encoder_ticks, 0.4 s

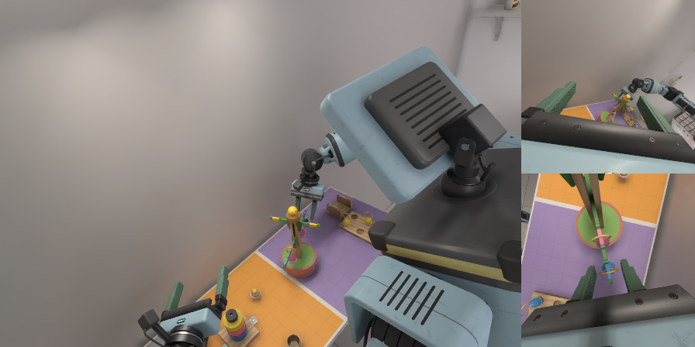R joints 113 23 -104 78 -67 62 -69, 552 -50 150, -9 39 -92, 90 42 9, 44. L joints 15 50 45 116 -62 65 -20, 428 420 397, 70 -71 -7, -65 -68 34, 110. Torso joints 440. Base. Camera -15 535 951, 65 -49 -58, -68 -72 -16
3337,2311,861,2932,1291,2749,1264,44,2213,2617,2555,3371,1339,2783,1824,110,440,0,0,2048

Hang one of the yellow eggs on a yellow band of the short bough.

3400,2367,855,3013,1258,2756,1325,44,2213,2616,2556,3372,1339,2783,1824,110,441,0,0,2048
